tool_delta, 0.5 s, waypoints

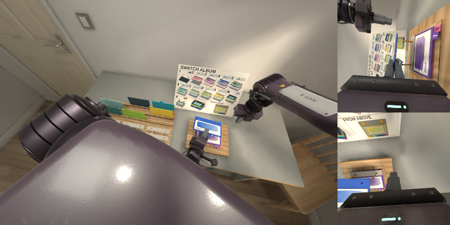R 382 599 315, 1 100 0, 98 0 -21, 0. L 196 601 252, 53 24 81, -8 97 -24, 5. Base. Head 39 58. Camera 752, 0 85 53, 100 0 0

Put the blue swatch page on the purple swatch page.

R500501500500500500500 L536529507502489498495 B500500500
